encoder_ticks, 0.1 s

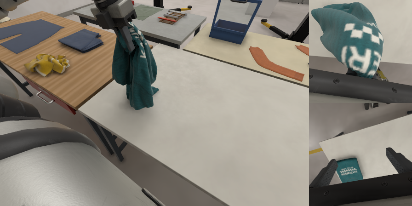R joints 14 141 16 96 -34 109 -163, 269 -340 1368, 0 0 -100, 0 100 0, 110. L joints 112 82 -96 110 104 -89 33, 399 351 1131, 18 -21 -96, 3 -98 22, 8. Torso joints 482. Base. Head 35 50. Camera 103 44 1351, 53 37 -77, 57 -82 0
2211,3649,2228,3139,1664,3289,192,110,3326,2976,958,3301,3231,1035,2426,8,482,0,0,2048,2446,2617

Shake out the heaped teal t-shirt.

2211,3649,2228,3138,1664,3290,191,110,3386,2943,974,3276,3288,1033,2451,5,482,0,0,2048,2445,2617
